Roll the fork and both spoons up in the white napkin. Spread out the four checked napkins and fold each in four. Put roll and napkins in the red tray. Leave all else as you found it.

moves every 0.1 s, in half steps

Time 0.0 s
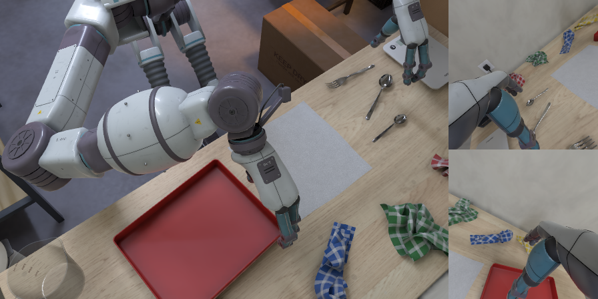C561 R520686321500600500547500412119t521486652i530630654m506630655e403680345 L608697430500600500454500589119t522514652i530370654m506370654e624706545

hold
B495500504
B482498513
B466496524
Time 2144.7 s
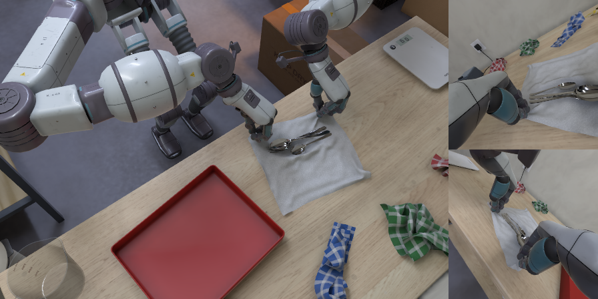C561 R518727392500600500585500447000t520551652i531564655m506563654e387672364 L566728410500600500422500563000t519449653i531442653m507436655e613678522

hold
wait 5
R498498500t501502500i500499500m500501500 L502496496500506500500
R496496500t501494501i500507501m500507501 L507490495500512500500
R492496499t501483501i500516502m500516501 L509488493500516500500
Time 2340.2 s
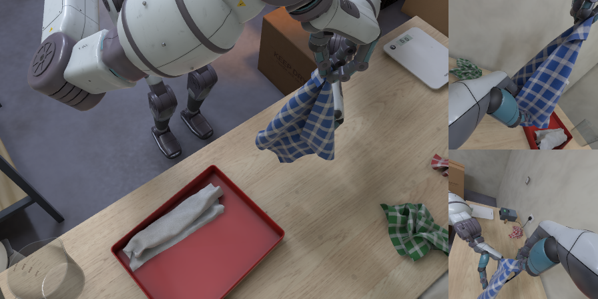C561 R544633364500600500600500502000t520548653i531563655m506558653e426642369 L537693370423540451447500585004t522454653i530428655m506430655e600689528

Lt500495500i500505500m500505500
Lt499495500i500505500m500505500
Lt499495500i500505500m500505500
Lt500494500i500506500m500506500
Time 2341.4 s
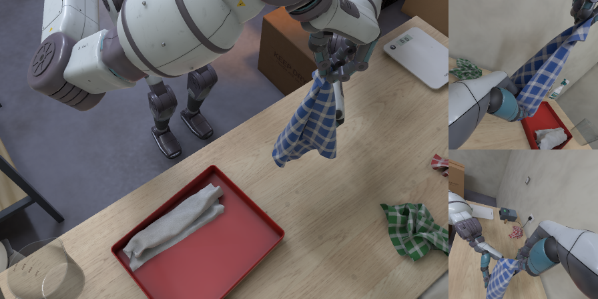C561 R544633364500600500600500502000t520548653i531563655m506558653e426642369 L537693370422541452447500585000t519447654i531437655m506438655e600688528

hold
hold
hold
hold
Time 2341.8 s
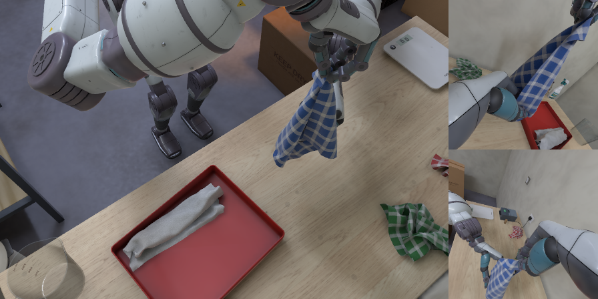C561 R544633364500600500600500502000t520548653i531563655m506558653e426642369 L537693370422540451447500585000t518447654i531437655m506437655e600689528

hold
hold
hold
hold
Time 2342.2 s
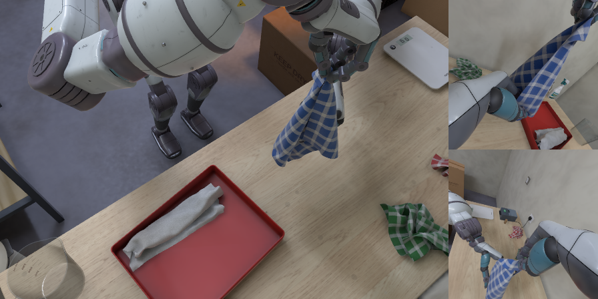C561 R544633364500600500600500502000t520548653i531563655m506558653e426642369 L537693370422540452447500585000t518447654i531437655m506436656e600689528

hold
hold
hold
hold
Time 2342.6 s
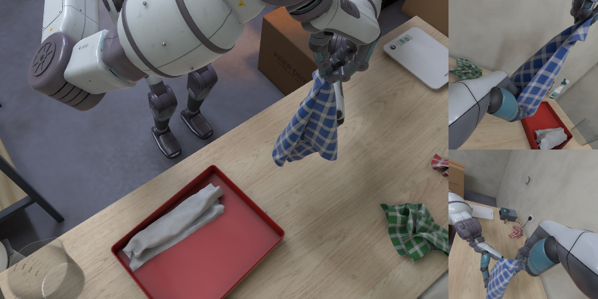C561 R544633364500600500600500502000t520548653i531563655m506558653e426642369 L537693370422541452447500585000t517447653i531437655m506435656e600689528

hold
hold
hold
hold
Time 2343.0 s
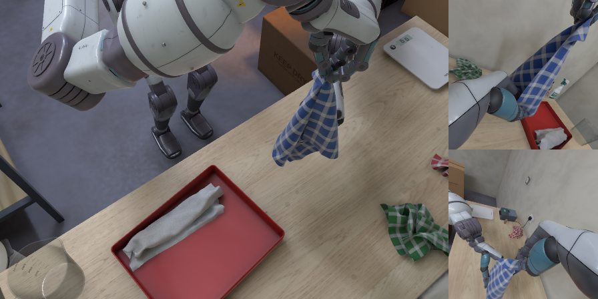C561 R544633364500600500600500502000t520548653i531563655m506558653e426642369 L537693370422540452447500585000t518447654i531438655m506436656e600689528

hold
hold
hold
R485504491504504500500 L506490505500500496500
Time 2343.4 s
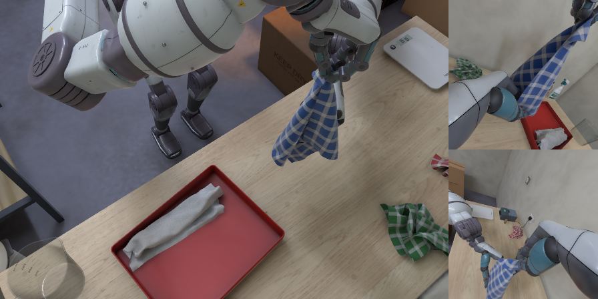C561 R544633364500600500600500501000t520548653i531563655m506558653e426642369 L537693370423541451447500585000t518447654i531437655m506436656e600689528

R470510481510510499500 L511482509505500492500
R454516472514516497500 L521472512507498489500
R451522467516518498500 L519468516509498485500
R445526465520520496500 L524462518512500483500
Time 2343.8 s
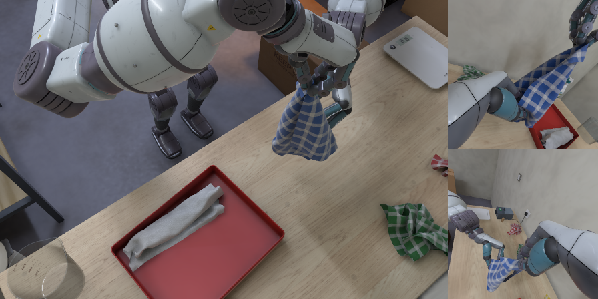C561 R535637358502599510599499490000t520548653i531563655m506558653e418646368 L541687373427550453446500584000t518447653i531437655m506435657e602683529

R445528465522522496500 L526458519514500481500
R441530462524524496500 L527456517514500479500
R441534464525524494500e428534501 L525452516514498477500
R443536466525526492500 L523450516516498477500
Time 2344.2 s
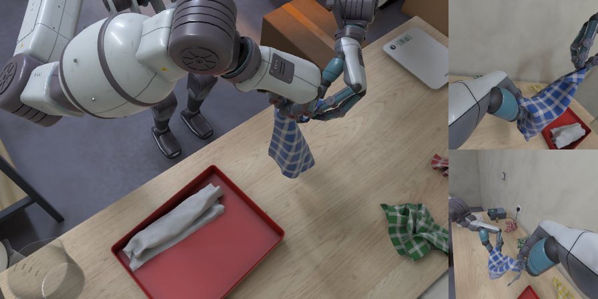C561 R523643351510596526596498472000t520548653i531563655m506558653e404654367 L548679377436564458445500583000t518447653i531437655m506436656e606672529

R449536469525526494500 L521448514516498477500
R456536476525524494500 L517450510516500477500e508438479
R466538481525522492500 L513452507516500477500e506438474
R475538488525522490500 L508452503516498477500e503440468
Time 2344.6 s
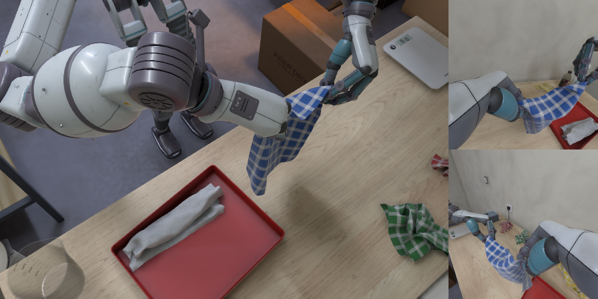C561 R515651347521589540590499456000t520548653i531563655m506558653e390662369 L551669380448578465444500583000t518447653i531437655m506436656e608660525

R484538495523520490500 L502454500516498477500
R492538501521520490500 L498450496516500477500
R499542506521520488500 L497450494516500475500
R503546510522522484500 L497446492519498474500
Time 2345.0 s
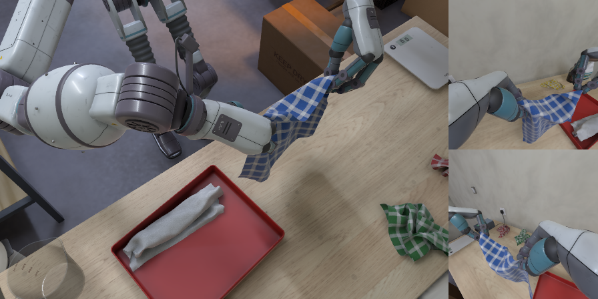C561 R515659348535580550582500443000t520548653i531563655m506558653e382670372 L552660379462589474444500583000t518447653i531437655m506436656e607649517

R505550513524522482500e447544525 L493442491519498474500
R505550515524522480500 L491440491519498474500
R506550517522524480500 L491442493519498474500
R508552517520522480500 L491446493521498474500e471424443
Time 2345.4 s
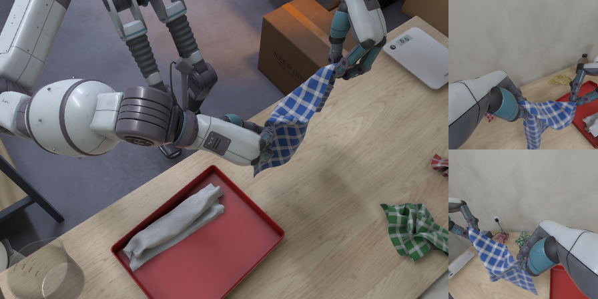C561 R517669351554565554571500430000t520548653i531563655m506558653e372679378 L551648378480597486442500582000t518447653i531437655m506436656e603635505

R510546517518520480500 L493448491519498474500e469426447
R510542517518518482500 L493454491516498477500e470434455
R511536515516518483500 L493458491514498481500
R513532515513514487500 L494468495512500483500
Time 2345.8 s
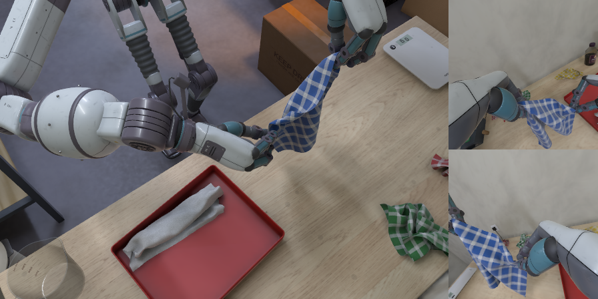C561 R520676355568551553561500421000t520548653i531563655m506558653e365688383 L550639377495600497441499581000t518447653i531437655m506436656e596621496

R511522513509510489500 L496474496509500487500
R507512507
L500496498
hold
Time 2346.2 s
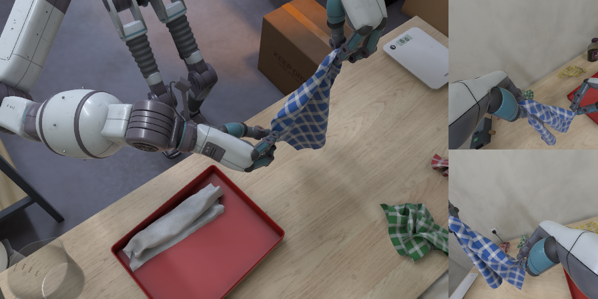C561 R521678356571547552559500419000t520548653i531563655m506558653e363691385 L550636377499600500441499581000t518447653i531437655m506436656e594617493

hold
hold
R498504500502500496500t506533485
R498510498505500492500t504523490i498485493m500499497
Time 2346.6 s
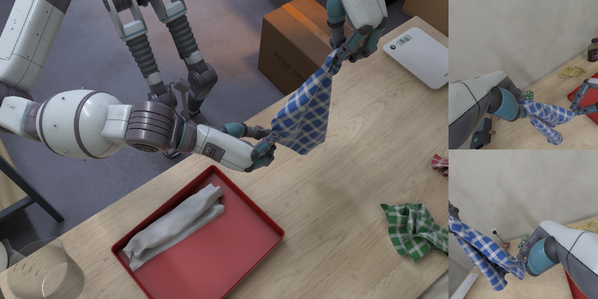C561 R521679356572545553559500419000t520548653i531563655m506558653e363691385 L550636377499600500441500581000t518447653i531437655m506436656e594617493

R498514498505500494500t502503497i499503498m500512500
R498512498504500496500t502489500i499515501m500516501
R498512498t502486501i499516499m501517501
R496512498t501486502i499515500m500513501
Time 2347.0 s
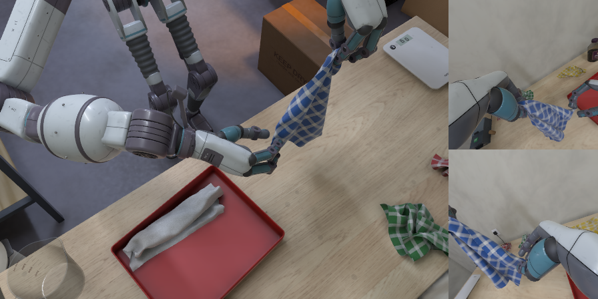C561 R521681355573542554559500419018t522538653i530578655m506576654e362693387 L550636377499600500441500581000t518447653i531437655m506436656e594617492

R494512495500500498500t500494501i500505500m500507501
R492512495t500499500i500501500
R492512495
R493510493502500498500t500501500i500499500m500499500
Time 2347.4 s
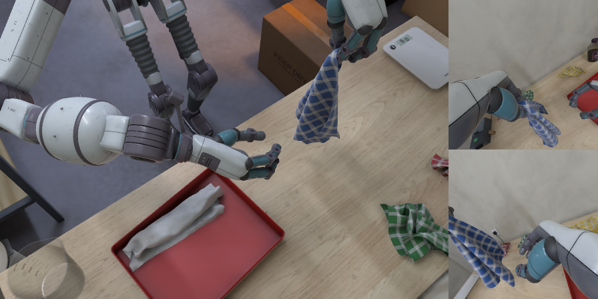C561 R519684354574542554559499419025t522535653i530581654m506581655e361694388 L550636377499600500441500581000t518447653i531437655m506436656e594617493

R493510493
R492508495
R494506495
R494506495
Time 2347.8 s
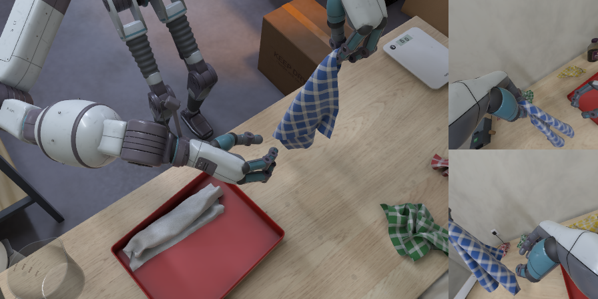C561 R518685353574541554559500419024t522536653i530580655m506580654e360695389 L550636377499600500441500581000t518447653i531437655m506436656e594617493

R496504498
R496504498
hold
hold
